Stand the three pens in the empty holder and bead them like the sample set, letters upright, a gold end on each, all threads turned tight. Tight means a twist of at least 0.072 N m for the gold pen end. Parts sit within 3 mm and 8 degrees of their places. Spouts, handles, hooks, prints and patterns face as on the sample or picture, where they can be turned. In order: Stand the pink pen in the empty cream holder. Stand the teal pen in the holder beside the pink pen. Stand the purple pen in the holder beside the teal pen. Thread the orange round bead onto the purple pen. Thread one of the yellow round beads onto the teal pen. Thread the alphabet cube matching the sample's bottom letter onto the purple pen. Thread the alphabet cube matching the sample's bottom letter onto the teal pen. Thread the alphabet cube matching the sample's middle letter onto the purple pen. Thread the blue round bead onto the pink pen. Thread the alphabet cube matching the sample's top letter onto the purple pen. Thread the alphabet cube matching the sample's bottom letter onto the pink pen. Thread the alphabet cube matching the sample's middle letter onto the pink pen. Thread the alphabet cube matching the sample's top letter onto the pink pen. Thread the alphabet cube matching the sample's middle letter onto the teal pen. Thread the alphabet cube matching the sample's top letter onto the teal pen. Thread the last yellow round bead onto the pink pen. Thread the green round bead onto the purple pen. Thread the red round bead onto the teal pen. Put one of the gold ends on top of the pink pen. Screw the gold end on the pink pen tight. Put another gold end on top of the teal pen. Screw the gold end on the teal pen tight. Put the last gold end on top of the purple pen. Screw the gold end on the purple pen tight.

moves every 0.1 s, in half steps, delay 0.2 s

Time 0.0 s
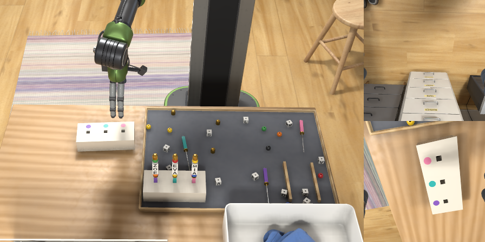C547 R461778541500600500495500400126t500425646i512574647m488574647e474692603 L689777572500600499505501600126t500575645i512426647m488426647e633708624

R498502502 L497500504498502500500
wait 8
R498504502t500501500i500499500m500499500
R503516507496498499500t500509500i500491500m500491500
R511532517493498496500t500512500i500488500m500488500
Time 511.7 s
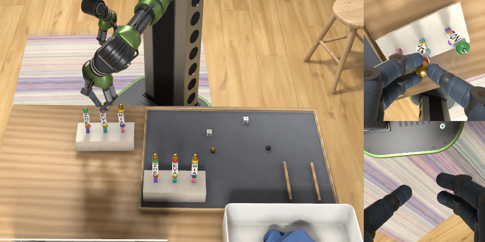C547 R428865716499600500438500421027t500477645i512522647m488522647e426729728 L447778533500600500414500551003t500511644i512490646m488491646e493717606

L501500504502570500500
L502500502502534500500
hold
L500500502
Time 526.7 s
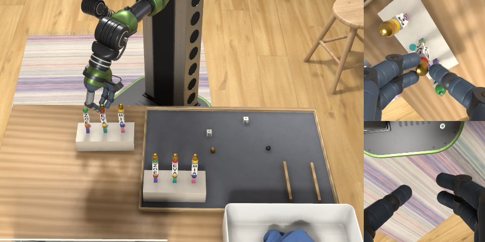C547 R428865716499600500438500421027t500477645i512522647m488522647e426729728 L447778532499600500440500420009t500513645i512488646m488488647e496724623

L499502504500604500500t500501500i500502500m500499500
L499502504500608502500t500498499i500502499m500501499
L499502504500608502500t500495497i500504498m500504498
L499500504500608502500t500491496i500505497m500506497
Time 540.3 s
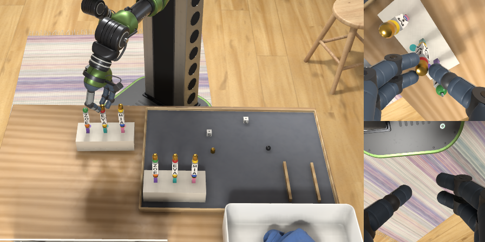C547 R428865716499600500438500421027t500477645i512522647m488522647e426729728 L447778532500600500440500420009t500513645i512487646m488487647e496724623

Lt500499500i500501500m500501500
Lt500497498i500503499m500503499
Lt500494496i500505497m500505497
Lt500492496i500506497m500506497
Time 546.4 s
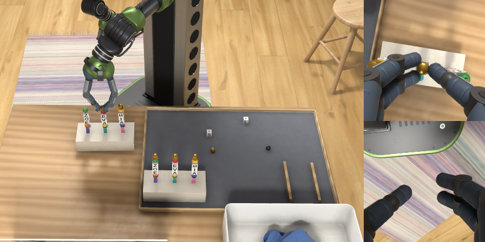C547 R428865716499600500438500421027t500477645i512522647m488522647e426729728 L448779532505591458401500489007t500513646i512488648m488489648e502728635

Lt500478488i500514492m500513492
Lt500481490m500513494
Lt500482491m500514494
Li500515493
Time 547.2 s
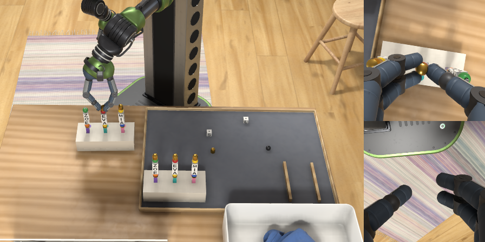C547 R428865716499600500438500421027t500477645i512522647m488522647e426729728 L448780532505591458401500489003t500510644i512489646m488490646e502728635

L499500504498542502500
L499500504500544502500
L502500502500544502500
L502500500500544500500
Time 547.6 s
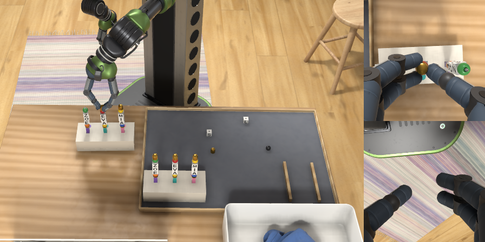C547 R428865716499600500438500421027t500477645i512522647m488522647e426729728 L447780533495591458401501512003t500510644i512489646m488491646e502727634

L504500501500542500500
L504500501500542500500i500516492m500509496
L504500501500542502500
L502500500500542502500
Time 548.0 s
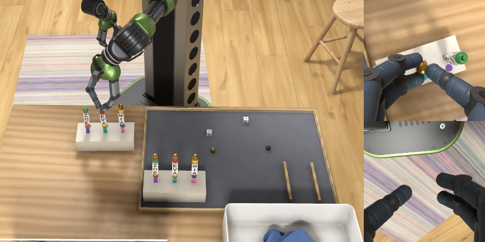C547 R428865716499600500438500421027t500477645i512522647m488522647e426729728 L447779533484591461408501539002t500510644i512489646m488494644e502727630

L502500500500542500500
L502500500500542500500
L504500499500542500500
L504500499500542500500t500483492i500518492m500507498
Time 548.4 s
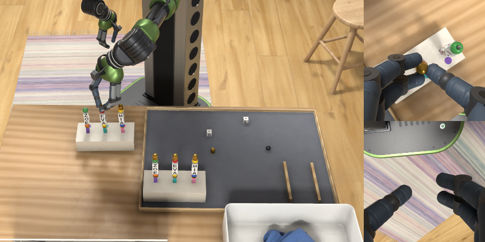C547 R428865716499600500438500421027t500477645i512522647m488522647e426729728 L447779533474591467421500561001t500510644i512489646m488494644e501725624

L504500499500542500500
L502500500500544500500
L502502500500544500500
L502502500500542500500i500519490
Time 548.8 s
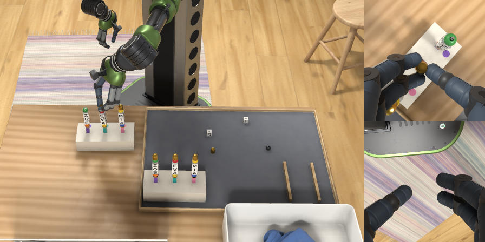C547 R428865716499600500438500421027t500477645i512522647m488522647e426729728 L448779533466591475440500580001t500510644i512488647m488494644e500723617

L502502500500542498500
L502502500500542498500
L500500500500540498500
L500500500500528500500
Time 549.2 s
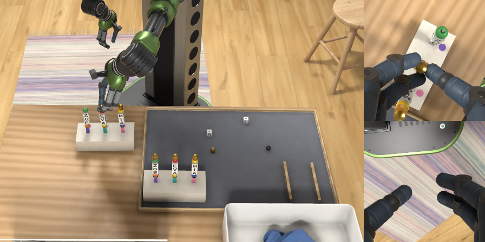C547 R428865716499600500438500421027t500477645i512522647m488522647e426729728 L448779533461591484463500593001t500509644i512488647m488495645e499719609

hold
Lt500485493i500521490m500505498
hold
hold
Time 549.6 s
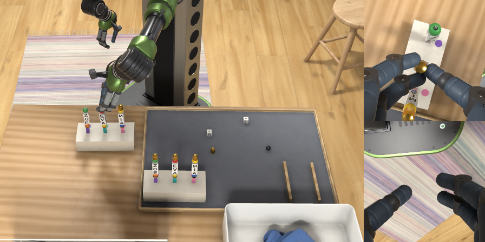C547 R428865716499600500438500421027t500477645i512522647m488522647e426729728 L448779533459591491478499597000t500509644i512487647m488495645e497716604

hold
hold
L502502502500504500500t500492497i500511496m500503499
L502502502498508500500t500499500i500501500m500501500
L502502502498512500500t500501500i500499500m500498500
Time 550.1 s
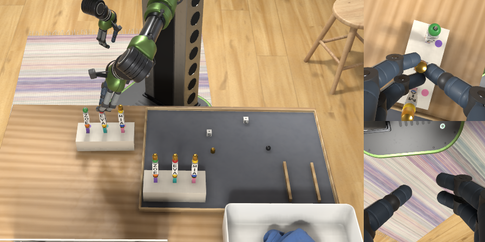C547 R428865716499600500438500421027t500477645i512522647m488522647e426729728 L448779533459591491478500598000t500509644i512487647m488495645e497716603

L502502502500512500500t500503500i500498500m500497500
Lt500504499i500497499m500495500
Lt500507500i500496499m500490501
Lt500506501i500496499m500487502
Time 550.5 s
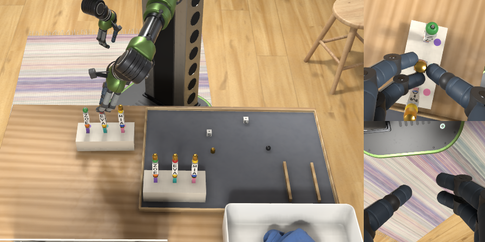C547 R428865716499600500438500421027t500477645i512522647m488522647e426729728 L448779533458591494484500599005t500511644i512484647m488494645e496715602

Li500497499m500486502
Lt500503501i500501500m500494501
Lm500499500
Lm500502500
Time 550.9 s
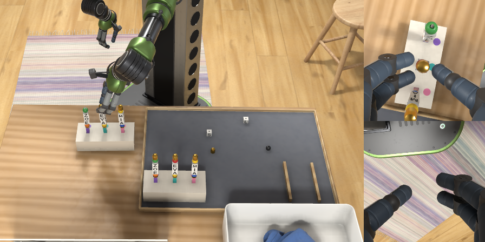C547 R428865716499600500438500421027t500477645i512522647m488522647e426729728 L448779533458591494485500599020t500517645i512480646m488481646e496715601

Lt500497499
L500500500498498500500t500500501
L500500502498486500500t500498499i500502499m500502499
L499500504500472500500t500501501i500501500m500501500
L499502506500462500500t500501500
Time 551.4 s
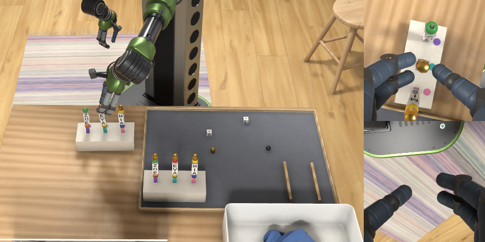C547 R428865716499600500438500421027t500477645i512522647m488522647e426729728 L448779533458591494485500599018t500517645i512482647m488482646e496715602

L499502506500460500500
L499502506500460500500
L497500504500460502500
L497500504500460502500
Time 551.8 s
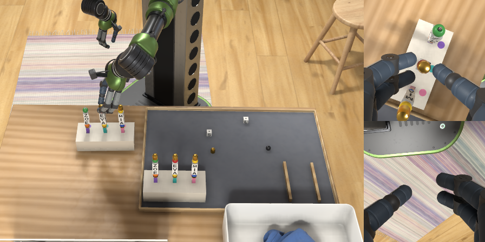C547 R428865716499600500438500421027t500477645i512522647m488522647e426729728 L448779533461591485465500594018t500518645i512483646m488483646e498718608

L497502504500460500500
L499502504498460500500
L500500502498458500500
L499500504498458500500
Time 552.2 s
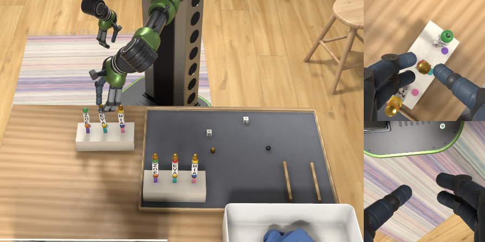C547 R428865716499600500438500421027t500477645i512522647m488522647e426729728 L448779533466591476443500582019t500519645i512483646m488483646e500722615

L497500504500460502500
L497502504500460502500
L498502502500460502500
L498502502498460500500
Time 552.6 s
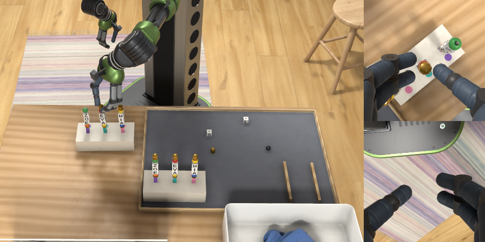C547 R428865716499600500438500421027t500477645i512522647m488522647e426729728 L448779533473591468424500564019t500519645i512483646m488483646e501725623

L498500502498460500500
L497502504498460500500
L498500502500462500500
L500500502500474500500
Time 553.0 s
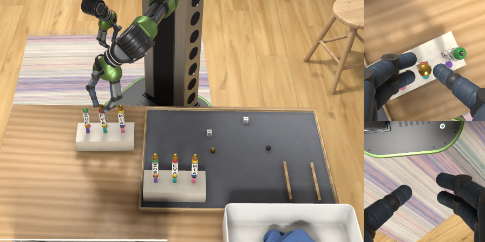C547 R428865716499600500438500421027t500477645i512522647m488522647e426729728 L447780533482591462410500543019t500519645i512483646m488483646e502726628

hold
hold
hold
L496502501498500502500
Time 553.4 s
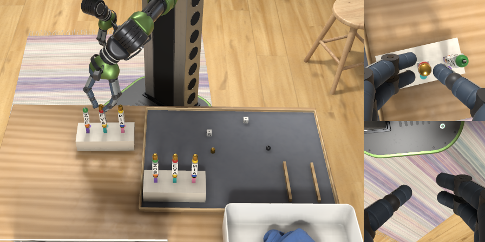C547 R428865716499600500438500421027t500477645i512522647m488522647e426729728 L447779533489591459404500526019t500519645i512483646m488483646e502727632

L493502503t500496500i500504500m500504500
Li500505500
Lt500495500m500504500
Lt500495500i500505500m500505500
Lt500495500i500505500
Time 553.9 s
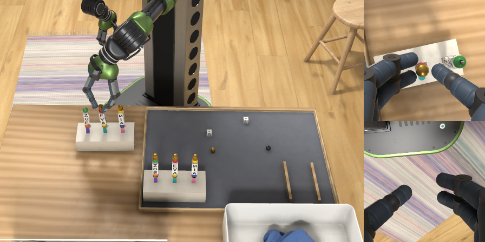C547 R428865716499600500438500421027t500477645i512522647m488522647e426729728 L446780533489590458403500526014t500516645i512485647m488485646e502727632

Lt500495500i500505500m500499500
Lt500499499i500501499m500501499
Lt500492496i500506497m500508497
L500502500t500485492i500512494m500515494
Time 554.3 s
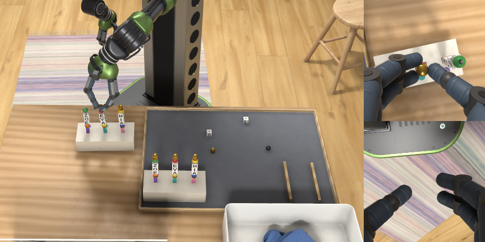C547 R428865716499600500438500421027t500477645i512522647m488522647e426729728 L446779533489590458403500526007t500512646i512489647m488486647e502727632

Lt500486493i500511495m500513495
hold
Lt500487494
Li500510496m500513495
Lt500486494
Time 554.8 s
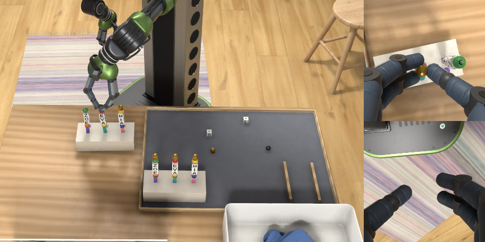C547 R428865716499600500438500421027t500477645i512522647m488522647e426729728 L446780533489590459403500526004t500510644i512491646m488488646e502727632

L502500502500502500500i500511495
L504500503500514500500t500485493m500514494
L506500501500528500500
L508500500500538500500
L508500500500542500500i500512495m500515494
L506500499500544500500t500484492
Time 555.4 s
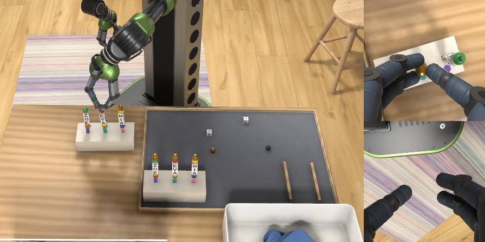C547 R428865716499600500438500421027t500477645i512522647m488522647e426729728 L447780533485590460407500536003t500510644i512491646m488488646e502727631

L506500501500544500500
L504500501500544500500
L504500501500542500500t500482491i500511495m500516493
L502500500500542500500
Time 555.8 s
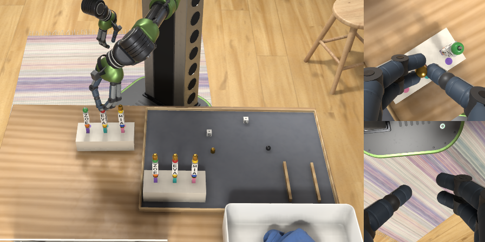C547 R428865716499600500438500421027t500477645i512522647m488522647e426729728 L448779533475590466420501560002t500510644i512493645m488489646e501725625

L502500500500542500500
L502500498502544500500
L502500498502544500500
L502500498500544500500
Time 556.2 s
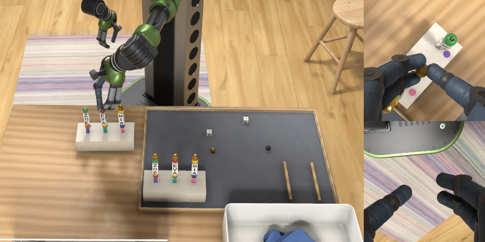C547 R428865716499600500438500421027t500477645i512522647m488522647e426729728 L448779533467590473439501579002t500510644i512493645m488489646e500723618

L502502500500544500500
L502502500500544500500
L502502500500540502500
L500502500500528502500
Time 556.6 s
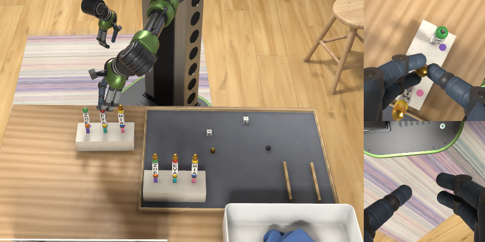C547 R428865716499600500438500421027t500477645i512522647m488522647e426729728 L448779533461591484463500593002t500510644i512493646m488490645e499720610

L500502500500514500500m500513495
hold
hold
L500502502500504500500t500486493i500509495m500509496
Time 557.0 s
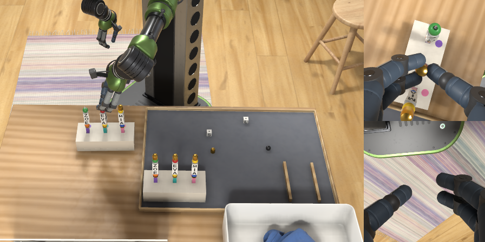C547 R428865716499600500438500421027t500477645i512522647m488522647e426729728 L448779533459591490477500597001t500510644i512493646m488491645e497716604

L500504500500508500500t500495498i500503499m500503499
L500504500500512500500t500501500i500499500m500499500
L502504500500512500500t500502500i500498500m500498500
Lt500503500i500497500m500496501
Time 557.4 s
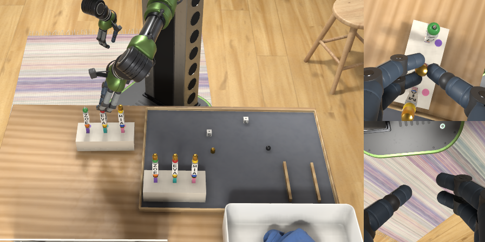C547 R428865716499600500438500421027t500477645i512522647m488522647e426729728 L448779533459591491480500598003t500511645i512491646m488491645e497716603

Lt500504500i500497500m500495501
Lt500506500i500492500m500491501
L500500502t500505501i500492500m500490502
Li500495500m500496501
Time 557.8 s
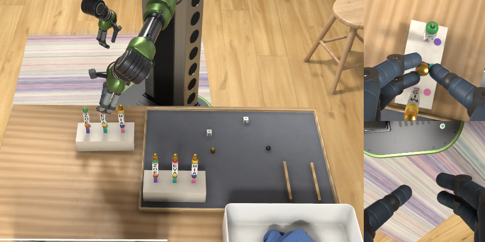C547 R428865716499600500438500421027t500477645i512522647m488522647e426729728 L448780533458591493484500599010t500515645i512488646m488487645e496715602

hold
hold
L500500502500494498500
L500500502503488496500
L500498502505478495500
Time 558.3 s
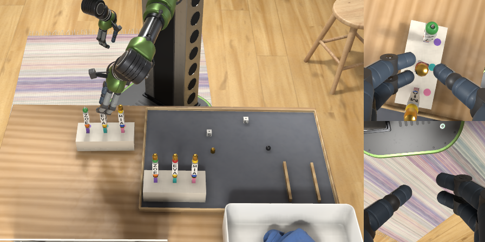C547 R428865716499600500438500421027t500477645i512522647m488522647e426729728 L448780533458591493484500599020t500519646i512482646m488482646e496715602

L498496502508470491500
L498496502510464490500
L497496504511462488500
L498496502511460488500
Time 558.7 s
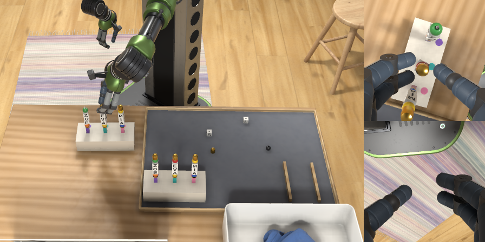C547 R428865716499600500438500421027t500477645i512522647m488522647e426729728 L448779533462592491473498596020t500519646i512482646m488482646e497716603

L498494502511460488500
L498494502511460488500
L498496502511460488500
L498496502511458488500
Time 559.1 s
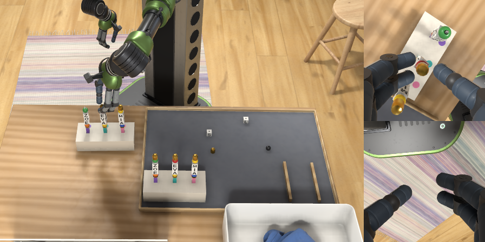C547 R428865716499600500438500421027t500477645i512522647m488522647e426729728 L448778533472596490450495586020t500519646i512482646m488482646e496717606

L498496502511458488500
L498494502511460488500
L498496502511460488500
L496496499511460488500
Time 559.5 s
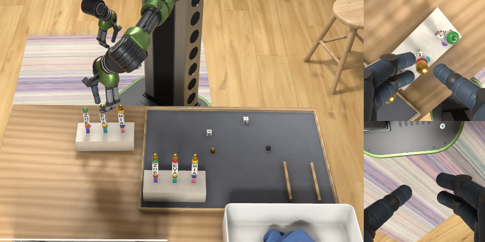C547 R428865716499600500438500421027t500477645i512522647m488522647e426729728 L448777533483598491429494570020t500519646i512482646m488482646e496718608

L496496501511460488500
L496496499511460488500
L498496500510464490500
L498498500508472491500
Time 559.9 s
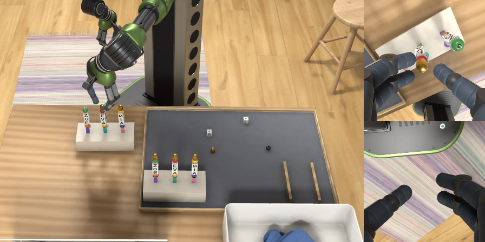C547 R428865716499600500438500421027t500477645i512522647m488522647e426729728 L447776533493600495413496549020t500519646i512482646m488482646e495718609

L500498502505480495500
L500500502503488496500
hold
hold
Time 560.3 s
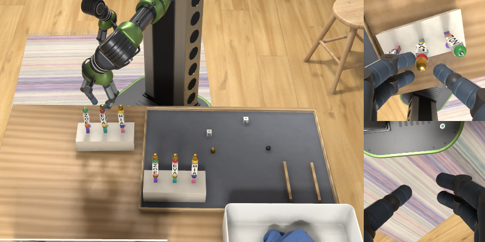C547 R428865716499600500438500421027t500477645i512522647m488522647e426729728 L447776533499600499405499532020t500519646i512482646m488482646e494718608

hold
L500506502
L500512500t500498500i500502500m500502500
L500518500t500496499
